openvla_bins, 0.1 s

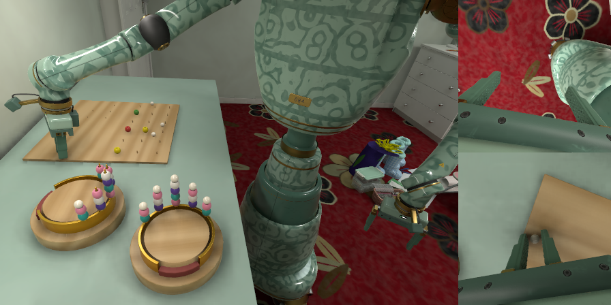R -457 -4 707, -21 85 48, -59 -50 63, 23. L 489 256 798, -7 81 58, -85 -36 40, 110. Base. Camera 1282, 8 -81 -57

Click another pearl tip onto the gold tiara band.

128 128 128 128 128 128 0 128 128 128 128 128 128 255 128 128 128
